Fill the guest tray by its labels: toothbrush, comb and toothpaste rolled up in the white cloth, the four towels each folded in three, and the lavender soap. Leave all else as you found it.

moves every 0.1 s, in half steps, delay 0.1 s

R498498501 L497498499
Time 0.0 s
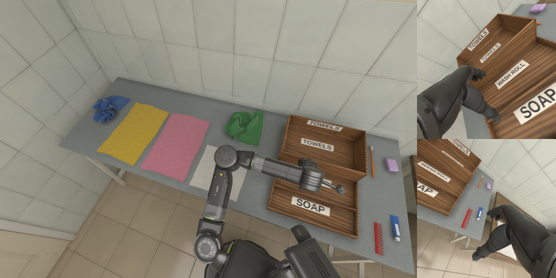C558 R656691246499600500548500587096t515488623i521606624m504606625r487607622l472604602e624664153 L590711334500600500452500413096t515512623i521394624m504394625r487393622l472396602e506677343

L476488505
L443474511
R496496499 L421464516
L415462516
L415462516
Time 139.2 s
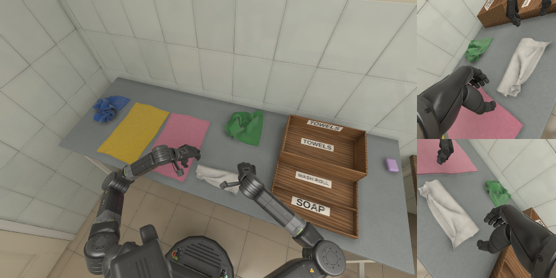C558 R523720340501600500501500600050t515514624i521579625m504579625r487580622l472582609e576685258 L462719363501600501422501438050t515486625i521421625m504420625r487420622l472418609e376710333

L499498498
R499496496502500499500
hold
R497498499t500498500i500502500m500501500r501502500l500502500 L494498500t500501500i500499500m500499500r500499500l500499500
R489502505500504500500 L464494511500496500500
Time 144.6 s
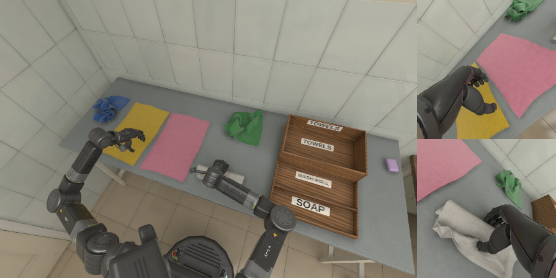C558 R493743356500600499531500595054t515513624i521582625m504583625r488579622l473581609e551696285 L392709384500600500446500416060t515490625i521416625m504416625r487415622l472413609e334693309

Rt500504500i500495500m500495500r500495500
Rt500504500i500495500m500495500r500495500l500495500
Rt500504500i500495500m500495500r500494500l500495500
Rt500504500i500495500m500495500r500494500l500495500
Rt500504500i500495500m500495500r500494499l500495500
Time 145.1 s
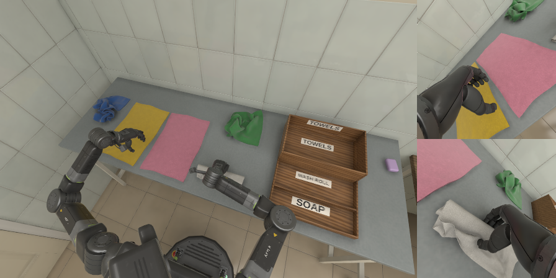C558 R493743356500600499531500595044t515517624i521576625m504576625r488574622l472575609e551696285 L392709384500600500446500416060t515490625i521416625m504416625r487415622l472413609e334693309

Rt500505500i500495500m500495500r500494499l500495500
Rt500505500i500495500m500495500r500494500l500495500
R502498499t500505500i500495500m500495500l500495500
Rt500506500i500494500m500495500r500495500l500495500
Rt500506500i500494500m500495500r500494500l500495500
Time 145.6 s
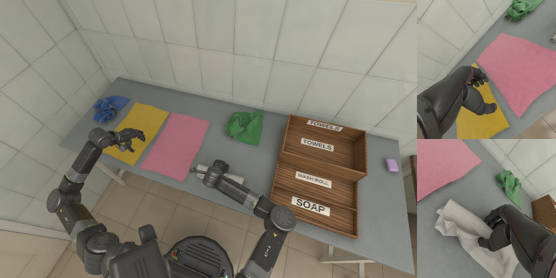C558 R493743356500600499531500595031t515522625i521569626m504568625r488565622l472566609e551696285 L392709384500600500446500416060t515490625i521416625m504416625r487415622l472413609e334693309

Rt500507500i500493500m500494500r500494500l500495500
Rt500508499i500493499m500494499r500494500l500495500
Rt500504499i500491499m500494499r500493499l500495500
Ri500496499m500494500r500493499l500494500
Ri500497499m500495500r500493499l500494500
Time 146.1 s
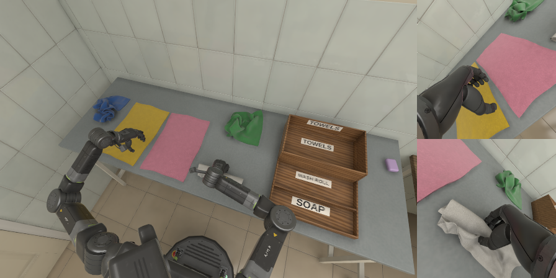C558 R493743356500600499531500595024t515523625i521564626m504562625r487558622l472559609e551696285 L392709384500600500446500416060t515490625i521416625m504416625r487415622l472413609e334693309

Rm500495500r500494499l501494500
Rm500494499r500494499l501494500
Rm500494499r501499499l501495500
Rm500494499
Rt499513498i500497499m500498499l500505500
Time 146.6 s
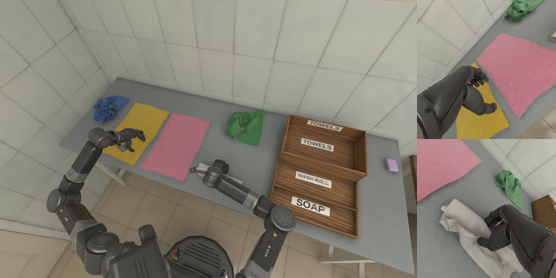C558 R493743356500600500530500595024t516520625i521562626m504557626r487553622l473550610e551696285 L392709384500600500446500416060t515490625i521416625m504416625r487415622l472413609e334693309

Rt500518496i500494498m500496498r500499499
Rt501523495i499491498m501495497l500505500
hold
hold
Ri500492497m500494498l500499500
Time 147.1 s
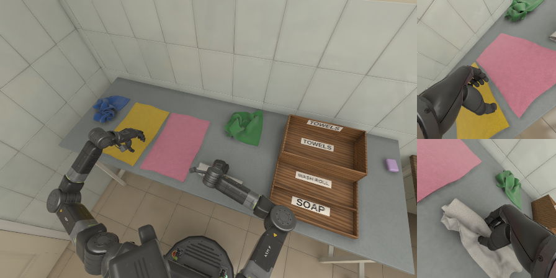C558 R493743356500600500530500595017t516526625i520560625m504557625r487553621l473555609e551696285 L392709384500600500446500416060t515490625i521416625m504416625r487415622l472413609e334693310

hold
Rt499515496i500493498m500495499
Ri500493498
hold
Rt499514496m500495499l500499500
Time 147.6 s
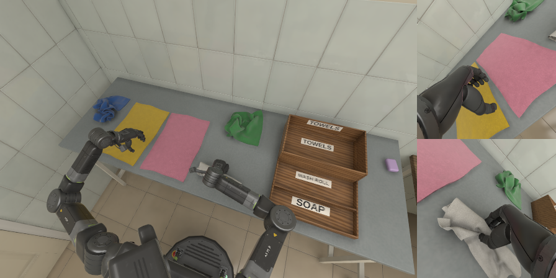C558 R493743356500600500531500595011t517531624i521559625m504555625r487553621l473554609e550696285 L392709384500600500446500416060t515490625i521416625m504416625r487415622l472413609e334693310

hold
R501502496
R501494496502500499500t500515496i499492498
R501484496506500498500
R503476497508500498500l500499500
R503472497508500498500t499512497m501494498
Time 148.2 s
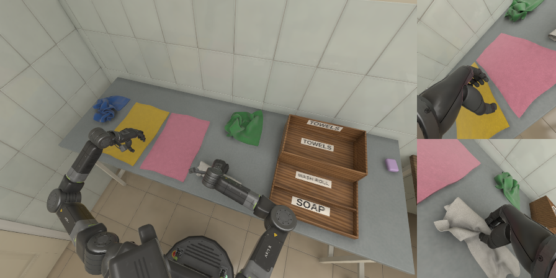C558 R493741356502600503530497595010t517532624i520559626m504555626r487553621l472553609e551695285 L392709384500600500446500416060t515490625i521416625m504416625r487415622l472413609e334693310

R501472497506500498500t499510497i500493498e501482504
R501472497506500498500l500499500
R503472497506500498500
R503472497506500500500t499512497i500493498
R501474497506500500500t499513496i500492497
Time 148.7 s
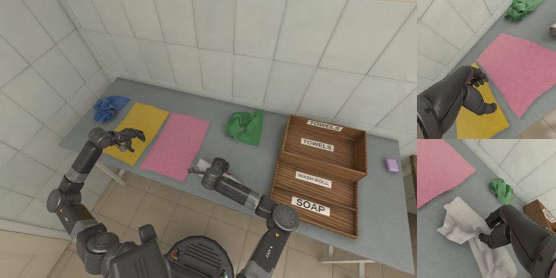C558 R494734356503600508530491595010t517531624i520559626m504555626r487553621l472551609e552692285 L392709384500600500446500416060t515490625i521416625m504416625r487415622l472413609e334693309

R501474497506500498500t499515496i500491497m500493497
R501474497506500498500
R501474497506500498500
R501482497t499516495
R501492497502500499500
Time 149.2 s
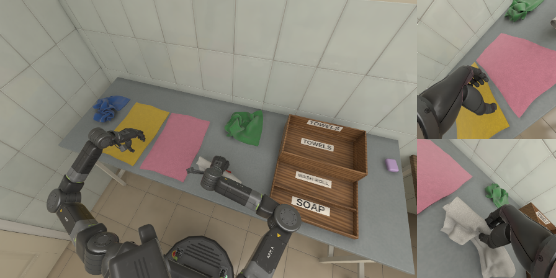C558 R494728356504599513530486594010t517532624i521558626m504555626r487553621l472551609e553690285 L392709384500600500446500416060t515490625i521416625m504416625r487415622l472413609e334693309

Rl500499500
hold
hold
hold
hold
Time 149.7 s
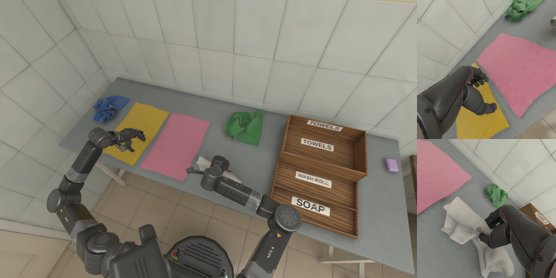C558 R494728356504599513530486594009t517532624i521559626m504555627r487553621l472551609e553690285 L392709384500600500446500416060t515490625i521416625m504416625r487415622l472413609e334693309

R503498497
hold
hold
hold
hold
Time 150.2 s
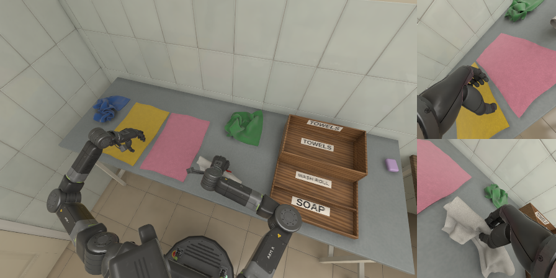C558 R494728356504599513530486594009t517532624i521559626m504555627r487553621l472550609e553690285 L392709384500600500446500416060t515490625i521416625m504416625r487415622l472413609e334693309

hold
hold
Ri500491497
hold
hold
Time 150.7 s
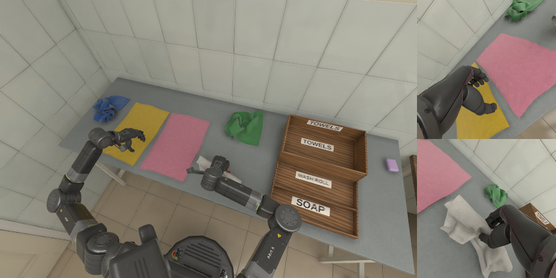C558 R494728356504599513530486594009t517532624i521558626m504555627r487552621l472550609e553690285 L392709384500600500446500416060t515490625i521416625m504416625r487415622l472413609e334693309

Ri499491497
hold
hold
hold
hold
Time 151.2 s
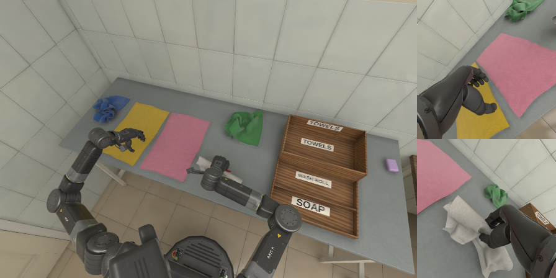C558 R494728356504599513530486594009t516532624i521558626m504555627r487552621l472550609e553690285 L392709384500600500446500416060t515490625i521416625m504416625r487415622l472413609e334693309

Rm501492497
hold
hold
hold
hold
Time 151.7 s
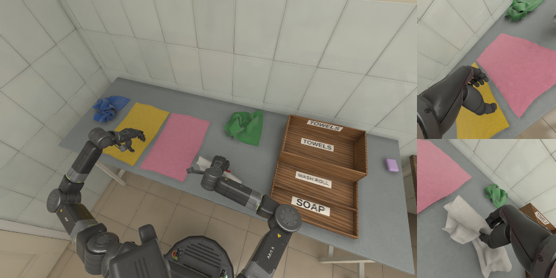C558 R494728356504599513530486594009t516532624i521558626m504555627r487552621l472550609e553690285 L392709384500600500446500416060t515490625i521416625m504416625r487415622l472413609e334693309

R513484496504500499500
R527472492506500498500t501516495
R535466491506500498500
R533466492506500498500
R532466494506500498500e522478483
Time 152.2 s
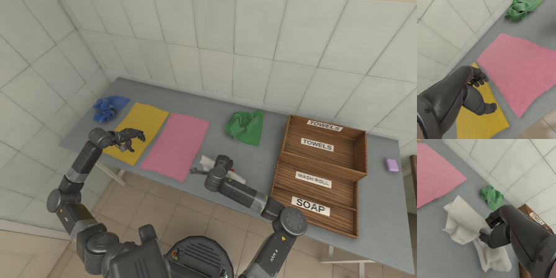C558 R499723355506598516530483594009t516532624i521558626m504555627r487552621l472550609e557688282 L392709384500600500446500416060t515490625i521416625m504416625r487415622l472413609e334693309

R534468494506500498500
R547478490506500498500
R561488487
R569496487504502499500
R569496487
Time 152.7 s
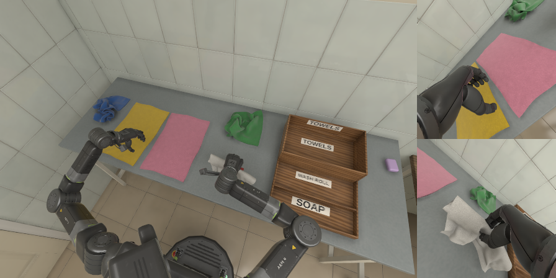C558 R512718354507598521530478593009t516532624i521558626m504555627r487552621l472550609e564685274 L392709384500600500446500416060t515490625i521416625m504416625r487415622l472413609e334693309

R567496487504500499500e535494451
R565496488504500499500
R567496487
R569496487504502499500
R569496487
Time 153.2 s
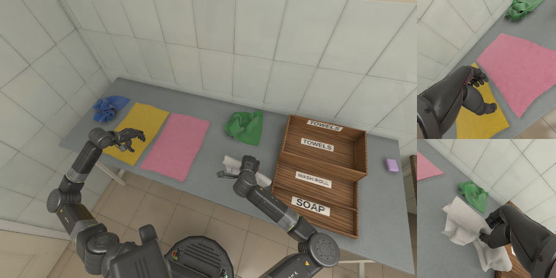C558 R532717351508597524531475592009t516532624i521558626m504555627r487552621l472550609e575685258 L392709384500600500446500416060t515490625i521416625m504416625r487415622l472413609e334693309

R567496486504500499500
R567494487504500499500
R567494487504500499500e520490450
R565496486504500499500
R567496487
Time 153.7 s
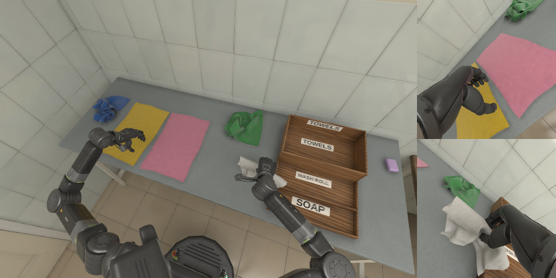C558 R549717348509596527530471591009t516532624i521558626m504555627r487552621l472550609e580684245 L392709384500600500446500416060t515490625i521416625m504416625r487415622l472413609e334694310

R567496487504502499500
R567494487
R567496486504500499500
R567496486504500499500
R567496487504500499500
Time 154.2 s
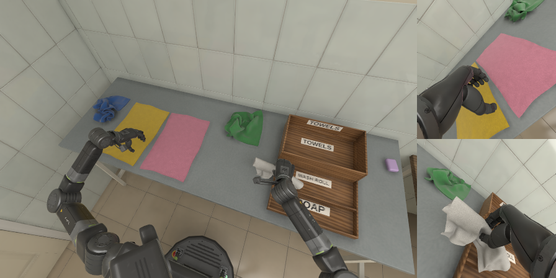C558 R565716346510595529530469590009t516532624i521558626m504555627r487552621l472550609e583684237 L392709384500600500446500416060t515490625i521416625m504416625r487415622l472413609e334694310

R565494488504500499500
R567496487504500499500e504488472
R565496488504502499500
R558498490506502498500
R550502491506502498500
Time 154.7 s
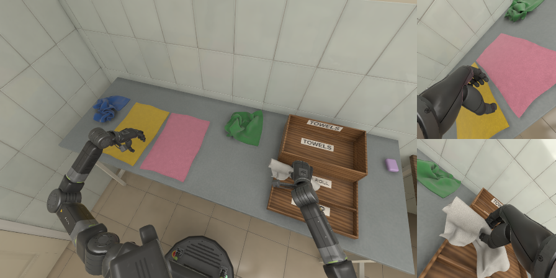C558 R585716343511594533531465589009t516532624i521558626m504554627r487552621l472550609e584682227 L392709384500600500446500416060t515490625i521416625m504416625r487415622l472413609e334694310

R543504491505502496500
R544504493507502496500
R544504493508502498500
R544504493506502498500
R544504493506502498500
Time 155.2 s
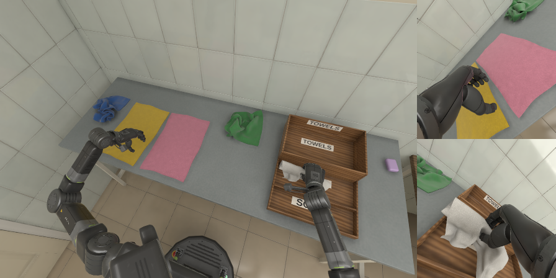C558 R597718342514592538531460586008t516532624i521558626m504554627r487552621l472550609e584683223 L392709384500600500446500416060t515490625i521416625m504416625r487415622l472413609e334694310

R544502493506502498500
R544502493506502498500
R544504493508502498500
R544504493507500496500
R541502491505500496500
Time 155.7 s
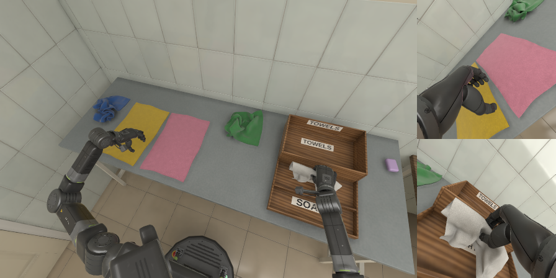C558 R609719341516589543531454583008t516532624i521557626m504554627r487552621l472550609e584684222 L392709384500600500446500416060t515490625i521416625m504416625r487415622l472413609e334694310

R525500494504502499500
hold
hold
hold
R499498498
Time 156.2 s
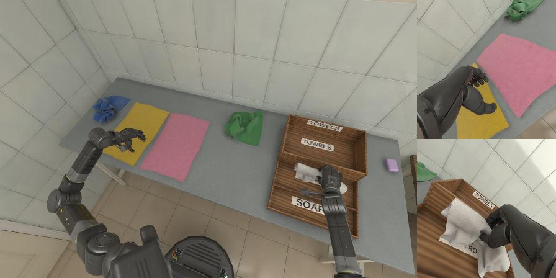C558 R612720340517588544532453582007t516533624i521556625m504554627r487552621l472550609e584684221 L392709384500600500446500416060t515490625i521416625m504416625r487415622l472413609e334694310

hold
hold
hold
R498492501503496491500
R499488504505492482500
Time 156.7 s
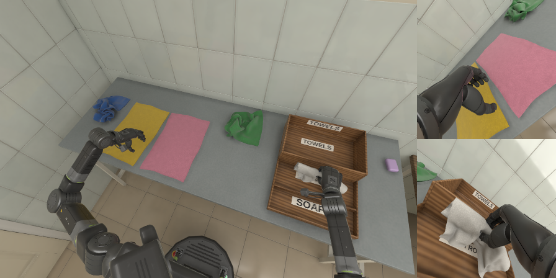C558 R612720340518588544531453582007t516533624i521556625m504554627r487552621l472550609e584684221 L392709384500600500446500416060t515490625i521416625m504416625r487415622l472413609e334694310

R499486504506490477500
R499486504507490477500
R499486504508490479500
R499490504508490479500
R499500503
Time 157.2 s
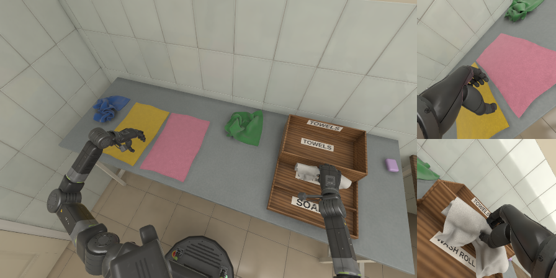C558 R613716342530580551513443581007t517533624i521556625m504554627r487552621l472550609e584685220 L392709384500600500446500416060t515490625i521416625m504416625r487415622l472413609e334694310

R499514498
R499520498
R499522498
R500520500
R500518500
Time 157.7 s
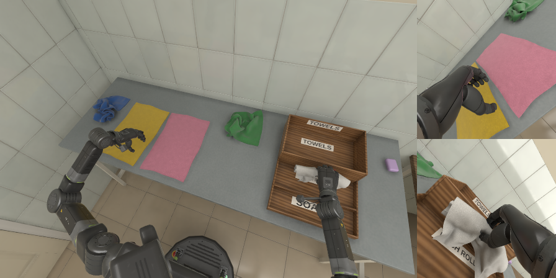C558 R613722342532578553510441580006t517533624i521556625m504553627r487552621l472550609e584688220 L392709384500600500446500416060t515490625i521416625m504416625r487415622l472413609e334694310

R497510499
hold
hold
hold
hold
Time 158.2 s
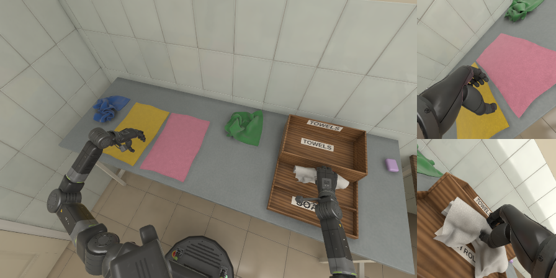C558 R613723342532578553510441580006t517533624i521556625m504553627r487552621l472550609e583689220 L392709384500600500446500416060t515490625i521416625m504416625r487415622l472413609e334694310

hold
R498496501
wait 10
R498500494
R497502490
R495502489
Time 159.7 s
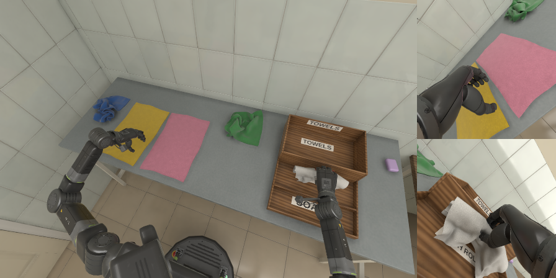C558 R613723342532578553510441580006t517533624i521556625m504553627r487552621l472550609e583689220 L392709384500600500446500416060t515490625i521416625m504416625r487415622l472413609e334694310

R495504489
R496504489
R496504489
R495502489
R495502491
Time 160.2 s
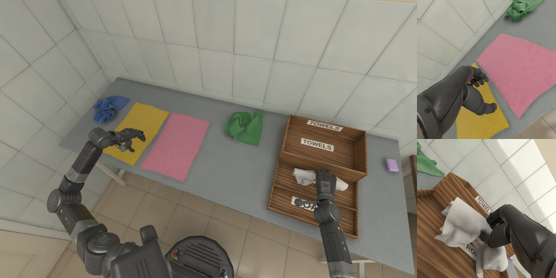C558 R611725339532578553510441580006t517533624i521556625m504553627r487552621l472550609e583690217 L392709384500600500446500416060t515490625i521416625m504416625r487415622l472413609e334694310

R495504489
R496504489498500501500
R496506489497502503500
R495504489497502503500
R495506489497502503500
